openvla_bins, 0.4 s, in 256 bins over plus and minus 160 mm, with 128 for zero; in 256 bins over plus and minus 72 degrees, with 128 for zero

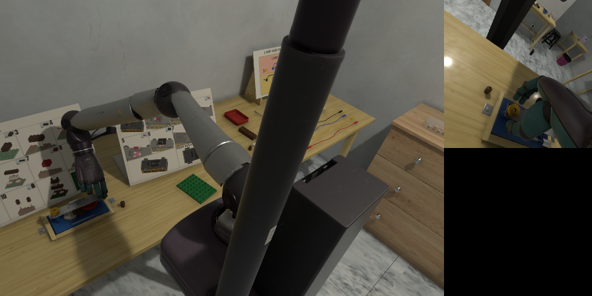R -410 143 1009, -14 78 61, 55 57 -60, 40, tips 15 19 125, 23 74 126, 6 74 125, -10 40 66, -22 39 60. Base. Camera 1621, 14 -78 -61

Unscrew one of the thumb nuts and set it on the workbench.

128 128 128 126 137 136 105 128 128 128 128 128 128 128 128 128 128 128 128 128 128 128 128 128 128
